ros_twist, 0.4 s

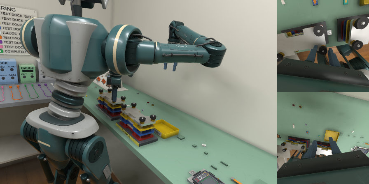R 401 -308 1131, 0 1 -100, -11 -99 -1, 40. L 251 -62 942, 0 0 -100, -81 -59 0, 36. Base. Camera -552 -512 1269, 89 35 -29, 39 -91 11

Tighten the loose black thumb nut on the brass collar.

right_twist: {linear: {x: 0.000, y: 0.000, z: 0.000}, angular: {x: 0.00, y: 0.00, z: 0.00}}
right_gripper: {position: 0.040}
left_twist: {linear: {x: 0.001, y: -0.001, z: 0.000}, angular: {x: 0.00, y: 0.00, z: 1.95}}
left_gripper: {position: 0.036}
cmd_vel: {linear: {x: 0.000, y: 0.000}, angular: {z: 0.000}}
